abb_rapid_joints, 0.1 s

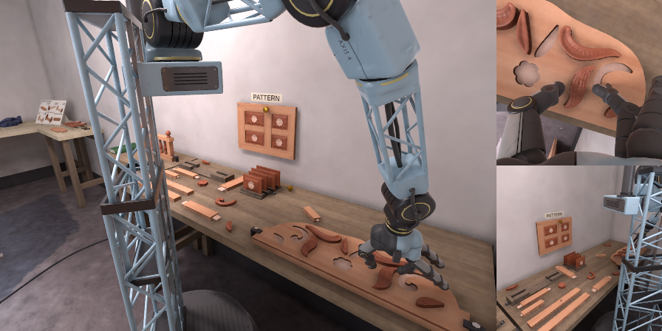R joints 66 85 31 92 -46 17 19, 586 -334 54, 22 26 -94, 82 -57 3, 50, tips 0 -38 176, 30 124 157, 0 35 178, -30 125 157. Torso joints 866. Camera 85 -830 584, 20 92 -35, 98 -22 -2
MoveAbsJ [65.8,85.5,30.6,91.6,-46.2,16.5,19.3], vmax, fine, tool0;
g_MoveTo 49.8;
Set_thumb [0.0,-38.4,176.2];
Set_index [30.3,124.3,157.3];
Set_middle [0.0,34.7,177.9];
Set_ring [-30.3,124.8,156.7];
Set_torso [866.2];

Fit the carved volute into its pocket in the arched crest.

MoveAbsJ [62.4,80.0,26.6,96.9,-45.4,9.4,24.3], vmax, fine, tool0;
g_MoveTo 48.6;
Set_thumb [0.0,-36.8,176.2];
Set_index [30.3,124.2,157.4];
Set_middle [0.0,34.8,177.9];
Set_ring [-30.3,124.8,156.8];
